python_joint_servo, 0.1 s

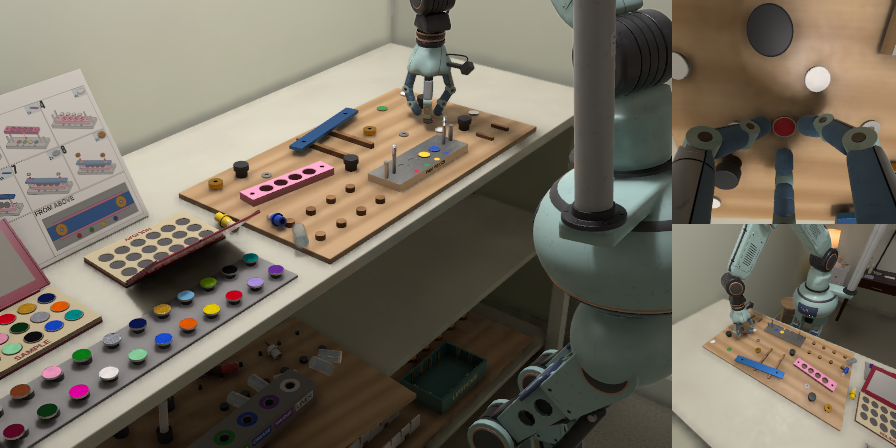R joints 23 41 96 5 36 -90, 469 -208 35, 0 0 -100, 45 89 0, 30, tips 0 -23 147, 20 11 147, -20 12 147. Torso joints 277. Base. Camera -527 1275 779, 56 -66 -50, -77 -64 -1
arm.servo_j([0.398, 0.712, 1.682, 0.093, 0.625, -1.569])
arm.gripper.move(0.030)
arm.move_thumb(0.000, -0.023, 0.147)
arm.move_index(0.020, 0.011, 0.147)
arm.move_middle(-0.020, 0.012, 0.147)
torso.move(0.277)
base.move(0.000, 0.000, 0.000)

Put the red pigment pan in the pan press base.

arm.servo_j([0.398, 0.730, 1.679, 0.095, 0.608, -1.571])
arm.move_index(0.020, 0.012, 0.147)
